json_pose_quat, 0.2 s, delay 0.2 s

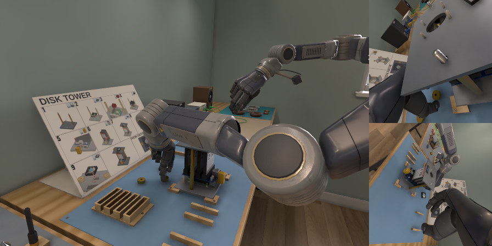R 482 -210 207, 45 -14 -88, 30 95 0, 33, tips 15 23 124, 24 71 125, 6 71 125, -10 40 66, -22 39 59. L 642 36 32, 9 1 -100, -29 96 -2, 35, tips 15 -22 124, 23 -72 126, 6 -72 125, -10 -40 66, -22 -39 60. Base. Camera 339 552 362, 41 -87 -27, -90 -43 2
{"right": {"position": [0.482, -0.210, 0.207], "rotation": [0.238, 0.150, 0.959, -0.035], "gripper": 0.033, "thumb": [0.015, 0.023, 0.124], "index": [0.024, 0.071, 0.125], "middle": [0.006, 0.071, 0.125], "ring": [-0.010, 0.040, 0.066], "little": [-0.022, 0.039, 0.059]}, "left": {"position": [0.642, 0.036, 0.032], "rotation": [0.044, -0.149, 0.988, -0.003], "gripper": 0.035, "thumb": [0.015, -0.022, 0.124], "index": [0.023, -0.072, 0.126], "middle": [0.006, -0.072, 0.125], "ring": [-0.010, -0.040, 0.066], "little": [-0.022, -0.039, 0.060]}, "base": [0.000, 0.000, 0.000]}

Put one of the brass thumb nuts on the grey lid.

{"right": {"index": [0.024, 0.070, 0.125], "little": [-0.021, 0.039, 0.059]}, "left": {"position": [0.643, 0.036, 0.016], "rotation": [0.045, -0.148, 0.988, -0.005], "index": [0.023, -0.071, 0.125]}}
